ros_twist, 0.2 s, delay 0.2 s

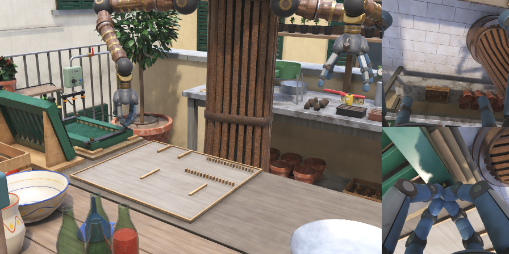R 337 -448 96, 0 0 -100, 1 100 0, 6, tips 0 -17 177, 9 -3 172, -1 9 172, -16 0 177. L 394 551 403, 0 0 -100, 63 -77 0, 195, tips 0 110 179, 110 0 179, 0 -110 179, -110 0 179. Base. Camera 2086 582 728, -89 -35 -31, -37 93 1

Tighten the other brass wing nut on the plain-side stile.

right_twist: {linear: {x: 0.003, y: -0.002, z: -0.005}, angular: {x: 0.00, y: 0.00, z: -1.95}}
right_gripper: {position: 0.001}
right_thumb: {thumb_x: 0.000, thumb_y: -0.026, thumb_z: 0.013}
right_index: {index_x: 0.033, index_y: 0.003, index_z: 0.023}
right_middle: {middle_x: 0.002, middle_y: 0.031, middle_z: 0.023}
right_ring: {ring_x: -0.040, ring_y: -0.002, ring_z: 0.024}
left_twist: {linear: {x: 0.000, y: -0.003, z: 0.001}, angular: {x: 0.00, y: 0.00, z: 0.00}}
left_gripper: {position: 0.195}
left_thumb: {thumb_x: 0.000, thumb_y: 0.000, thumb_z: 0.000}
left_index: {index_x: 0.000, index_y: 0.000, index_z: 0.000}
left_middle: {middle_x: 0.000, middle_y: 0.000, middle_z: 0.000}
left_ring: {ring_x: 0.000, ring_y: 0.000, ring_z: 0.000}
cmd_vel: {linear: {x: 0.000, y: 0.000}, angular: {z: 0.00}}
